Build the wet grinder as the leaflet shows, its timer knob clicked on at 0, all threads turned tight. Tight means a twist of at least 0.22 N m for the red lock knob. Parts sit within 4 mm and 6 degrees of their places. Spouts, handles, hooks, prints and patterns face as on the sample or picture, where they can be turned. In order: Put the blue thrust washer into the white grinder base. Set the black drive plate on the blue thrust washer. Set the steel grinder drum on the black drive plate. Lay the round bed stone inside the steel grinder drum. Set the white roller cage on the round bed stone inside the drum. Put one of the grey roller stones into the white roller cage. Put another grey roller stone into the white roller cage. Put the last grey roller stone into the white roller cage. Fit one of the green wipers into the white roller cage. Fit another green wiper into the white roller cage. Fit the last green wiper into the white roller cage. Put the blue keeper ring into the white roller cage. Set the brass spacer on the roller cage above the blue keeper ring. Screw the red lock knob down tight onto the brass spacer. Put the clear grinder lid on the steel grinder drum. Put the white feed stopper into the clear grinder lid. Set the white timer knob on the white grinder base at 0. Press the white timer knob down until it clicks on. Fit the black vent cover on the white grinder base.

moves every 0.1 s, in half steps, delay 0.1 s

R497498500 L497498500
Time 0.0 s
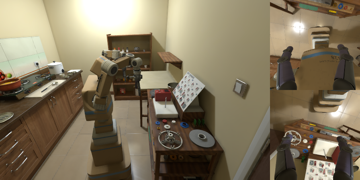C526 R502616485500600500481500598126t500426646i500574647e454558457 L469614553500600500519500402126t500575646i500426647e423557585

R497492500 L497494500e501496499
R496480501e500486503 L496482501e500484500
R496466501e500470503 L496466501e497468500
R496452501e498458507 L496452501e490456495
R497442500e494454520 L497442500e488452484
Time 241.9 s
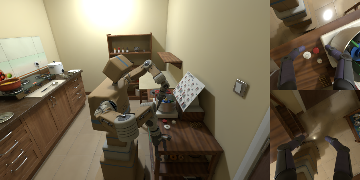C526 R536671376529594481445500417058t500463646i500537646e488592348 L549665491484598507526497597057t500537646i500464647e532581532

L523548487498422486500
L529552490498422486500
L533554494499424487500
L540558499502428487500e516546491
L540554499503438489500
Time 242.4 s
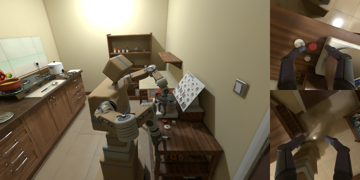C526 R536671376529594481445500417058t500463646i500537646e488592348 L557680487494600499457498590057t500537646i500464647e538593534

L534546501503452492500
L524530502500470494500
L513514502499486496500
L503504503500496497500
L499498501
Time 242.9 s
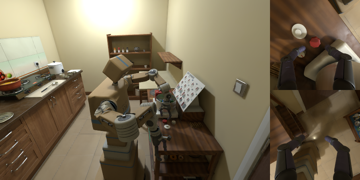C526 R536671376529594481445500417058t500463646i500537646e488592348 L565689487499600499431500572057t500537646i500464647e540599532

hold
hold
hold
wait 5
L498516504
L498534504
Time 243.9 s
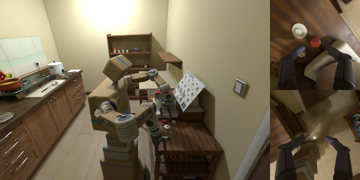C526 R536671376529594481445500417058t500463646i500537646e488592348 L565689487500600500431500573057t500537646i500464647e540600532

L498546504
L498546504
L497536503
L497524503
hold
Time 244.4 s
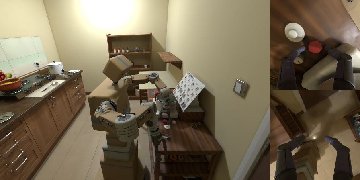C526 R536671376529594481445500417058t500463646i500537646e488592348 L565700488500600500431500573057t500537646i500464647e541607531

hold
L499498501
hold
Lt500494500i500505500
hold
Lt500494500i500505500
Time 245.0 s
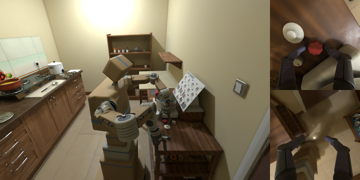C526 R536671376529594481445500417058t500463646i500537646e488592348 L565701487500600500431500573049t500533646i500467647e541608531

Lt500494500i500505500
Lt500494500i500505500
Lt500494500i500505500
Lt500494500i500505500
Lt500498499i500502499
Lt500489496i500517495
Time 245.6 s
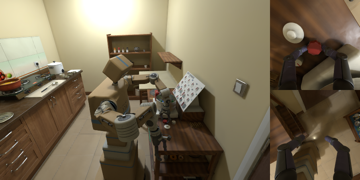C526 R536671376529594481445500417058t500463646i500537646e488592348 L565701487500600500431500573036t500525647i500472647e541608531

Lt500479491i500531487
Lt500473488i500540481
Li500539482
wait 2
L497478503500498500500
L497458503500494500500
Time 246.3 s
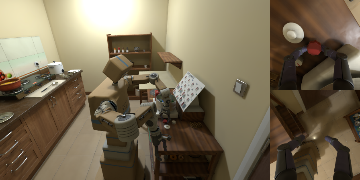C526 R536671376529594481445500417058t500463646i500537646e488592348 L565701487500600500431500573033t500523645i500474646e541607531

L497432503500486500500e493454504
L498408504500480500500
L498394510500474500500e483432505
L498390513500468500500e476424506
L498390515500464500500e470422503
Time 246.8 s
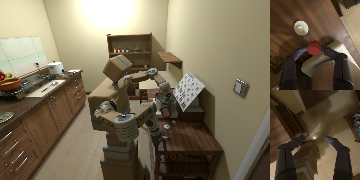C526 R536671376529594481445500417058t500463646i500537646e488592348 L565680488500600500420500560032t500523645i500474646e537590534

L499394520500462503500e466426502
L500400527500460503500e469440505
L503410533500460500500e470450509
L505426544500460500500e474458516
L508442558500460500500e481468526
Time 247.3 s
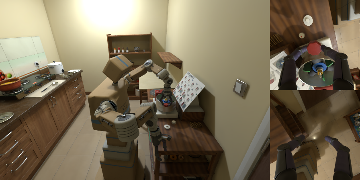C526 R536671376529594481445500417058t500463646i500537646e488592348 L566654495500600499404500528032t500523645i500474646e529574538

L509462574500462500500e486478541
L509478589501462501500e488484552
L512492604501462501500e492494565
L513504608500466500500e496506569
L513514608500470500500e498512565
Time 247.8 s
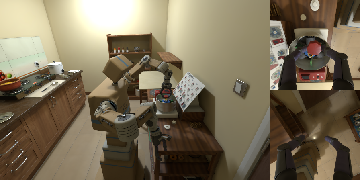C526 R536671376529594481445500417058t500463646i500537646e488592348 L569647517500600499400500493032t500523645i500474646e526571554

L515516601500476500500
L511514577501484499500
L508510553503490500500
L503504524
L498500507500498500500
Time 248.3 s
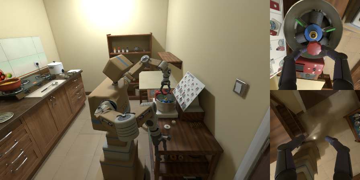C526 R536671376529594481445500417058t500463646i500537646e488592348 L572651537500600499403500476032t500523645i500474646e525573565

hold
L497496500501500499500
hold
hold
hold
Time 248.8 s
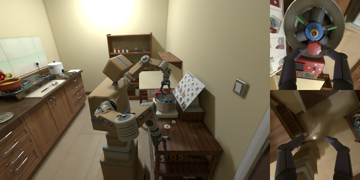C526 R536671376529594481445500417058t500463646i500537646e488592348 L572651537500600500403500476032t500523645i500474646e525573565

hold
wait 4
L499500484
L504502469
L504508463
L504512469
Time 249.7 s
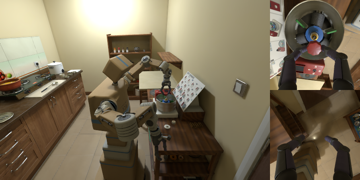C526 R536671376529594481445500417058t500463646i500537646e488592348 L573652532500600500403500476032t500523645i500474646e527574561

L501516483497500500500
L499516496
L497516500
L497514500
L497508500
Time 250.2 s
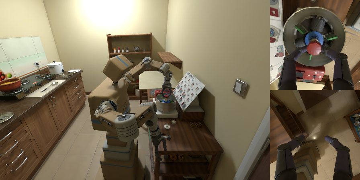C526 R536671376529594481445500417058t500463646i500537646e488592348 L574657530500600499403500476032t500523645i500474646e529577561

hold
L497498500
hold
L497498500500504500500
L496498501500520500500
L497498503500542500500
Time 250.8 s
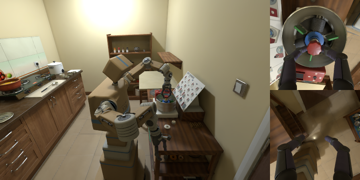C526 R536671376529594481445500417058t500463646i500537646e488592348 L574657530500600499402500482032t500523645i500474646e528577561

L497498503500572500500e495488486
L497498503500596500500
L498498504500610500500e502496487
L498498504500614500500
L500498503500614500500e505502490
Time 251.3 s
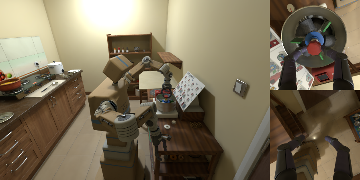C526 R536671376529594481445500417058t500463646i500537646e488592348 L574657530499600499421500561032t500523645i500474646e527575560

L500498503500612500500e507506490
L500498503500610500500
L500498503500612500500e505504490
L501498501501612499500
L501498501501612499500e506506489
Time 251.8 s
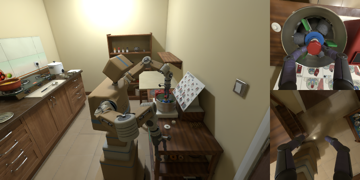C526 R536671376529594481445500417058t500463646i500537646e488592348 L575657530499600500510500599032t500523645i500474646e528575558

L501498501500612500500
L501498501500612500500e507506493
L501498501500614500500
L501500499500614500500e504504493
L501498499499614499500
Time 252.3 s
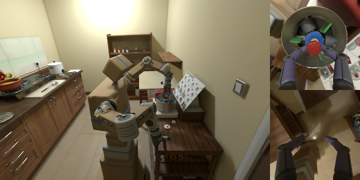C526 R536671376529594481445500417058t500463646i500537646e488592348 L575658530499600501591501543032t500522645i500473646e528575557

L500498500499612499500e503504497
L499498499500612497500
L499498499501612499500e502502496
L499498499500614500500e504506499
L499498499499612499500
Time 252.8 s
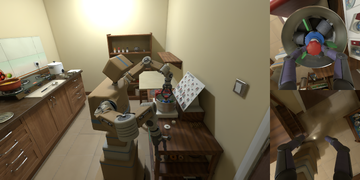C526 R536671376529594481445500417058t500463646i500537646e488592348 L575658529500600501584501446032t500522645i500473646e528575557

L497498500499614499500e501502501
L496498498499612499500e501504501
L497498500500612500500t500475490i500540481
L496498501500614500500e501504501
L496498501499612499500
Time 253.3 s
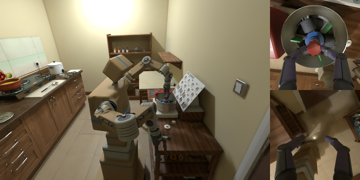C526 R536671376529594481445500417058t500463646i500537646e488592348 L574658529501600501497501400032t500523645i500473646e528575558

L496498501497610500500e504506504
L496498501500592500500
L497498500500566500500
L497498500500536500500
hold
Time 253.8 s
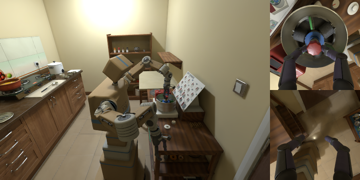C526 R536671376529594481445500417058t500463646i500537646e488592348 L574658529501600500433500426032t500523646i500474646e527574559

L497498500500502500500
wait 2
Lt500481493i500531488
Lt500493498i500511497
Lt500501500i500499500
Lt500503500i500497500
Lt500505500i500496500
Lt500511500i500492500
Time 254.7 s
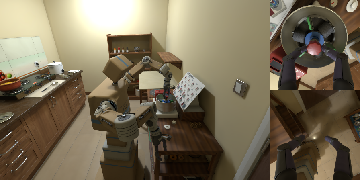C526 R536671376529594481445500417058t500463646i500537646e488592348 L574658529500600500432500426040t500526646i500470646e527574559

Lt500509500
Li500497500
L497498503500496500500
L499498501500480500500i500501500
L499498501500460500500
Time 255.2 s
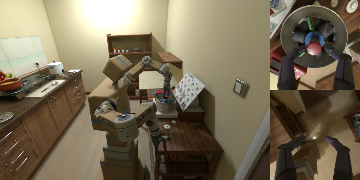C526 R536671376529594481445500417058t500463646i500537646e488592348 L574658529500600500437500423054t500535646i500465646e527574559

L500498500499430499500
L500498500499406499500
L500498500500392500500
L500498500500392500500
L499498501500390500500e507508490
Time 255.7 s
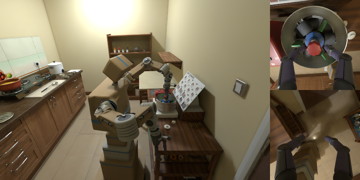C526 R536671376529594481445500417058t500463646i500537646e488592348 L575658529501600500512500401054t500535646i500465646e530578560

L500498503500390500500e502498487
L500498503500390500500
L500496503500390500500e505502490
L500498503500390500500
L500498503500390500500e502498490
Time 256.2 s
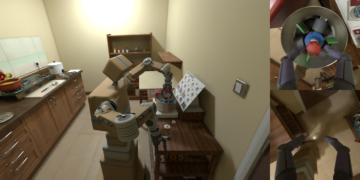C526 R536671376529594481445500417058t500463646i500537646e488592348 L575658529500600501590500456054t500535646i500465646e530578559

L498498504500390500500
L497496503500392500500e502500493
L497498503500390500500e502502493
L496498504500392500500e502500493
L496498504500392500500e502500496
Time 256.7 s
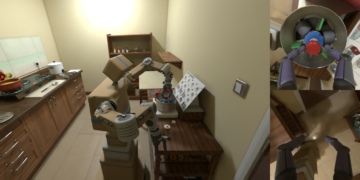C526 R536671376529594481445500417058t500463646i500537646e488592348 L575658530500600501586500551054t500535646i500465646e530578559

L496498504500390500500
L497498503500392500500e503504497
L497498503500392500500
L494498503500392500500e499498496
L494498503500392500500
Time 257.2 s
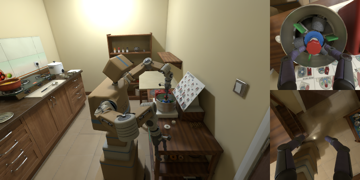C526 R536671376529594481445500417058t500463646i500537646e488592348 L575658531499600500504500600054t500535646i500465646e530578560

L494498500500390500500e502500496
L496498498500388500500e503502497
L496498498500390500500e500500497
L496498501500390500500
L496498501500392500500e501502499
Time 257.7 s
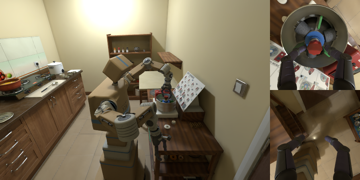C526 R536671376529594481445500417058t500463646i500537646e488592348 L575658530499600500418500557054t500535646i500465646e530579560

L496498498500396500500
L497496497500414500500
L499498499499434499500e503504497
L499498501499462499500
hold
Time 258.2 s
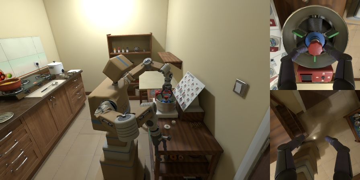C526 R536671376529594481445500417058t500463646i500537646e488592348 L575658530500600499400500493054t500535646i500465646e530579561

L496498501
hold
Lt500495500i500505500
hold
Lt500495500i500505500
Lt500496500i500505500
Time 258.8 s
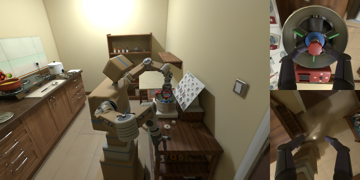C526 R536671376529594481445500417058t500463646i500537646e488592348 L574658530500600499400500492046t500531646i500469646e530579561

Lt500496500i500505500
Lt500496500i500505500
Lt500496500i500505500
Lt500499500i500501500
Lt500490497i500515495
Lt500480493i500529488
L499498501500504500500t500473489i500538482
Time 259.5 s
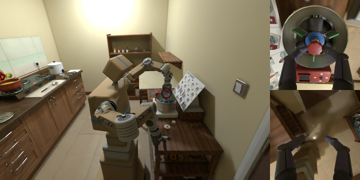C526 R536671376529594481445500417058t500463646i500537646e488592348 L574658530500600499400500492034t500526646i500475646e530579561

L499498501500520500500
L497498500500540500500t500473489
L497496500500574500500
L499498501500602500500
L499498501500614500500e492482483
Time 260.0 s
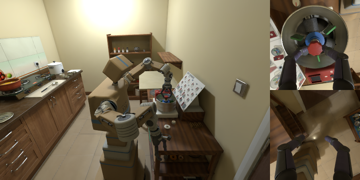C526 R536671376529594481445500417058t500463646i500537646e488592348 L574658530499600499409499541033t500525645i500476646e529577560

L497498500500618500500e496490487
L499498501499616499500
L499498501499618499500e502500493
L499496501500618500500e503502492
L499498501500618500500
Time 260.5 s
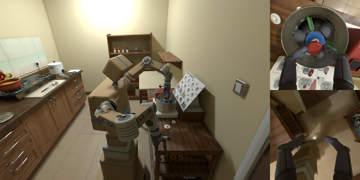C526 R536671376529594481445500417058t500463646i500537646e488592348 L574658530499600500492500600033t500525645i500476646e528575558

L497498500500618500500e503502494
L497498500499618499500e504506496
L499498501500616500500
L499496501500618500500e503502494
L497498500500620500500
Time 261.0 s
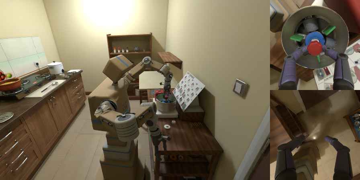C526 R536671376529594481445500417058t500463646i500537646e488592348 L574658530499600501583500555033t500525645i500476646e528575558

L497498500499618499500e501502499
L497496500499618499500e503506500
L499498501500618500500
L497498500500618500500e503502497
L497496500500620500500e503504500
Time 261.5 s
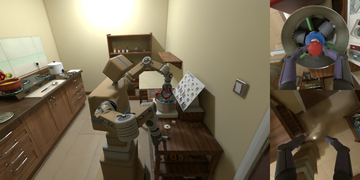C526 R536671376529594481445500417058t500463646i500537646e488592348 L574659530500600501589500454032t500525645i500476646e528575558

L499498501500620500500
L499498501500616500500e501504499
L497498500499618499500
L499498501499620499500e503504500
L497496503500618500500e506508500
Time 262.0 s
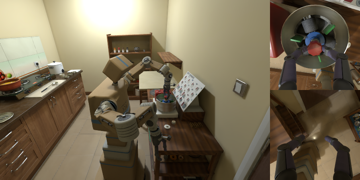C526 R536671376529594481445500417058t500463646i500537646e488592348 L574659530501600500502500400032t500525645i500476646e528575559

L499498501500614500500
L499498501500594500500
L499496501500570500500
L499496501500538500500
hold
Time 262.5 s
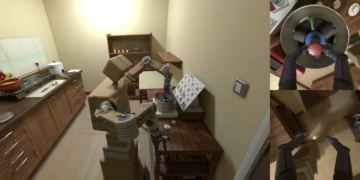C526 R536671376529594481445500417058t500463646i500537646e488592348 L574659530500600500435500424032t500525645i500476646e527574559

hold
Lt500480492i500529488
Lt500493498i500511497
Lt500501500i500499500
Lt500503500i500497500
Lt500504500i500495500
L496498501t500508500i500491500
Li500493500
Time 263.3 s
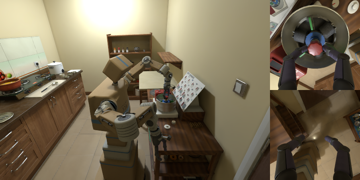C526 R536671376529594481445500417058t500463646i500537646e488592348 L575659530500600500434500425045t500531646i500470646e527574559

Lt500504500
L499498501500498500500
L499498501500482500500
L497498500500458500500
L497498500500426500500
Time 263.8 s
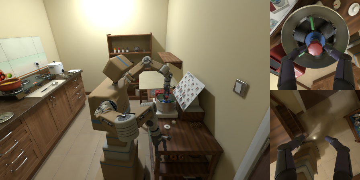C526 R536671376529594481445500417058t500463646i500537646e488592348 L574659530500600500446500416053t500535646i500466646e528575559

L497498500500398500500
L496498501500384500500
L497498503500382500500
L496498501500382500500e507508496
L497498500501382499500e502498490
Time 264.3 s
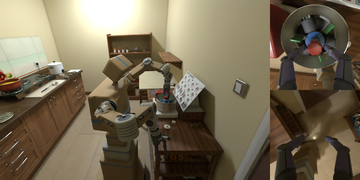C526 R536671376529594481445500417058t500463646i500537646e488592348 L574659530500600500541500409053t500535646i500466646e530579561

L497498500501382499500
L497498500500384500500e502500490
L499498501500384500500
L499498501500382500500e502500490
L497498500500382500500e503502492
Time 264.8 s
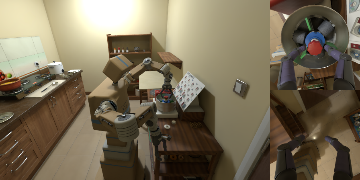C526 R536671376529594481445500417058t500463646i500537646e488592348 L575659530500600501600500492053t500535646i500466646e530578560

L497498500500382500500e503500492
L499498501500384500500e502500493
L499498501500384500500
L497498503500384500500e503502494
L497498503500380500500
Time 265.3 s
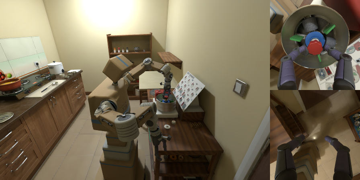C526 R536671376529594481445500417058t500463646i500537646e488592348 L575659530499600501555500584053t500535646i500466646e530578559

L497496500500384500500e500500494
L497498500500382500500e500500494
L497498500500382500500e502502496
L497498503500384500500e501502499
L497498503500382500500
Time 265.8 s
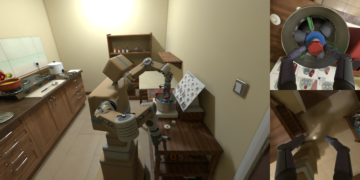C526 R536671376529594481445500417058t500463646i500537646e488592348 L575659529499600500454500589053t500535646i500466646e530578560

L497496503500380500500e501502499
L497498503500382500500
L497498500500388500500e500500497
L497498500500406500500
L497498500501432499500
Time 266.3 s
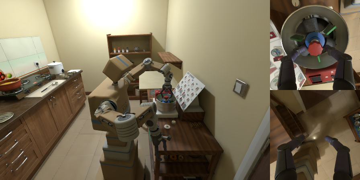C526 R536671376529594481445500417058t500463646i500537646e488592348 L575659530499600499400499508053t500535646i500466646e530579560

L496498501499464499500
L497498503
L499498501500498500500
L497498500
hold
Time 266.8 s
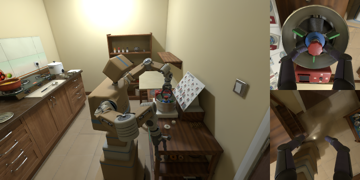C526 R536671376529594481445500417058t500463646i500537646e488592348 L575659530500600499400500492053t500535646i500466646e530580561

Lt500495500i500504500
hold
Lt500495500i500504500
Lt500495500i500504500
Lt500495500i500504500
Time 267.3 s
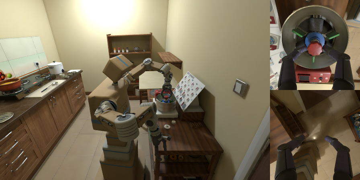C526 R536671376529594481445500417058t500463646i500537646e488592348 L574659530500600499400500492042t500529646i500470646e530580561

Lt500496500i500504500
Lt500501500i500504500
Lt500501500i500504500
Lt500495499i500506499
Lt500484495i500520493
Lt500475490i500533485
Lt500473489i500537482
L499496501500504500500t500473489i500537482
